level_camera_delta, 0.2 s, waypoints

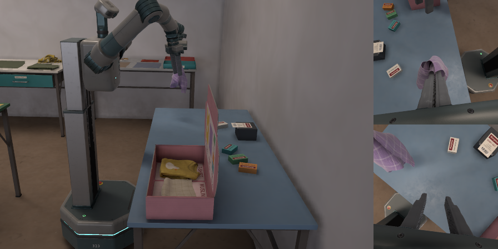R -43 382 1919, 16 98 12, 54 2 -84, 43. L -53 381 2144, 1 86 -52, -100 1 -1, 2. Base. Camera 752, 1 34 94, 100 -3 0

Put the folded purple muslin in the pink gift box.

R500498489505482492500 L500494503506500500501 B500501500
